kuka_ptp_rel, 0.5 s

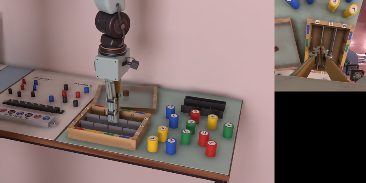R joints -47 45 127 0 8 57, 445 441 43, 0 0 -100, -18 -98 0, 2. Torso joints 166. Base. Camera 677 -787 740, -11 89 -43, 99 13 2

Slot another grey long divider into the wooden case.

PTP_REL {A1 0.00, A2 0.00, A3 0.10, A4 -0.03, A5 -0.13, A6 0.04}
GRIP(16.9)
